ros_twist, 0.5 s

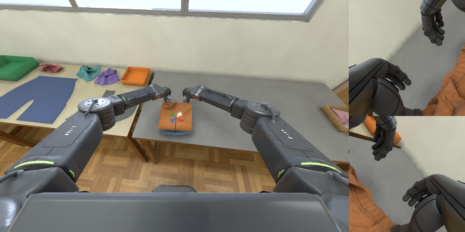R 692 -79 878, 16 6 -99, 93 33 17, 41, tips 12 12 104, 18 66 105, 3 66 105, -10 67 102, -23 68 92. L 696 48 879, 16 -6 -99, -92 35 -17, 42, tips 12 -12 104, 18 -67 105, 4 -67 105, -11 -67 102, -23 -68 92. Base. Head 0 54. Camera 128 0 1461, 58 0 -82, 0 -100 0

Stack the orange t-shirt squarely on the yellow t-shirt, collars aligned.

right_twist: {linear: {x: 0.000, y: 0.000, z: 0.000}, angular: {x: 0.00, y: 0.00, z: 0.00}}
right_gripper: {position: 0.042}
right_thumb: {thumb_x: 0.000, thumb_y: 0.000, thumb_z: 0.000}
right_index: {index_x: 0.000, index_y: 0.000, index_z: 0.000}
right_middle: {middle_x: 0.000, middle_y: 0.000, middle_z: 0.000}
right_ring: {ring_x: 0.000, ring_y: 0.000, ring_z: 0.000}
right_little: {little_x: 0.000, little_y: 0.000, little_z: 0.000}
left_twist: {linear: {x: 0.000, y: 0.000, z: 0.002}, angular: {x: 0.00, y: 0.00, z: 0.00}}
left_gripper: {position: 0.042}
left_thumb: {thumb_x: 0.000, thumb_y: 0.000, thumb_z: 0.000}
left_index: {index_x: 0.000, index_y: 0.000, index_z: 0.000}
left_middle: {middle_x: 0.000, middle_y: 0.000, middle_z: 0.000}
left_ring: {ring_x: 0.000, ring_y: 0.000, ring_z: 0.000}
left_little: {little_x: 0.000, little_y: 0.000, little_z: 0.000}
cmd_vel: {linear: {x: 0.000, y: 0.000}, angular: {z: 0.000}}
head: {pan: 0.00, tilt: 0.00}
